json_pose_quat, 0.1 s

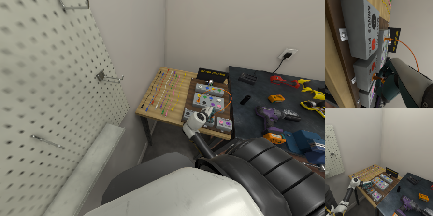R 275 -469 62, -36 -73 -59, 90 -44 0, 0, tips 17 36 106, 19 57 108, 6 45 63, -10 43 56, -22 42 51. Base. Head -22 53. Camera 59 -30 666, 55 -22 -81, -37 -93 0
{"arm": {"position": [0.275, -0.469, 0.062], "rotation": [0.240, 0.757, 0.470, -0.385], "gripper": 0.000, "thumb": [0.017, 0.036, 0.106], "index": [0.019, 0.057, 0.108], "middle": [0.006, 0.045, 0.063], "ring": [-0.010, 0.043, 0.056], "little": [-0.022, 0.042, 0.051]}, "base": [0.000, 0.000, 0.000], "head": [-0.382, 0.931]}

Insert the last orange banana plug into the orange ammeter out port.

{"arm": {"position": [0.274, -0.470, 0.055], "rotation": [0.258, 0.739, 0.498, -0.373], "thumb": [0.022, 0.061, 0.089], "index": [0.024, 0.035, 0.091], "ring": [-0.011, 0.043, 0.056]}}
